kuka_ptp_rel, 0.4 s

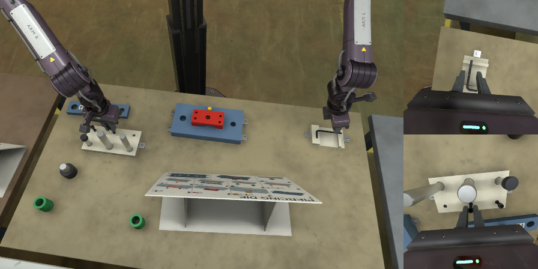R joints 29 77 -64 101 -58 -17 -50, 342 -406 63, 0 0 -100, -42 -91 0, 11. L joints 68 36 -95 57 -65 -25 1, 575 362 70, 11 32 -94, 94 -34 0, 26. Torso joints 914. Base. Camera 888 -227 902, -45 13 -89, 29 96 -1

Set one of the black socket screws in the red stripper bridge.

R: PTP_REL {A1 3.53, A2 1.87, A3 1.58, A4 6.72, A5 -6.29, A6 -0.33, A7 -13.02}
R: GRIP(0.4)
L: PTP_REL {A1 0.00, A2 -0.08, A3 -0.01, A4 -0.17, A5 0.02, A6 0.06, A7 -0.08}
